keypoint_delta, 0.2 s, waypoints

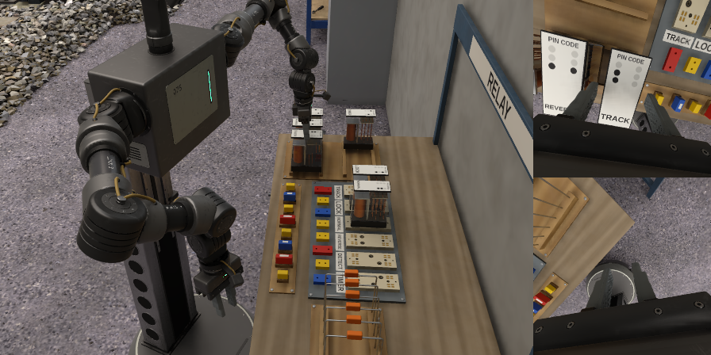R -122 989 829, 12 99 -10, -63 0 -78, 30. L 123 1067 1727, 10 99 -1, -8 0 -100, 71. Base. Camera 1255, -2 60 80, 100 3 0

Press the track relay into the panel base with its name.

R501500500 L500533500500500500500500500 B500500500
